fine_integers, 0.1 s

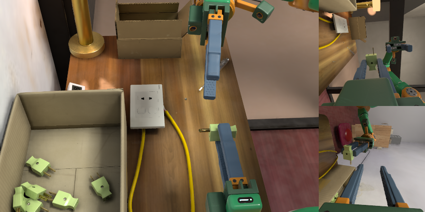R 322 -134 242, 16 97 -19, 4 18 98, 40. L 302 -86 167, 1 -100 -4, 2 -4 100, 25. Camera 423 257 642, -4 -66 -75, -100 5 1
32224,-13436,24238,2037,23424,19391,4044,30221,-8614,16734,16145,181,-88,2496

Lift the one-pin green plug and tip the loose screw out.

32194,-13449,24257,2027,23435,19390,4044,32360,-5825,20613,14522,-652,-757,9
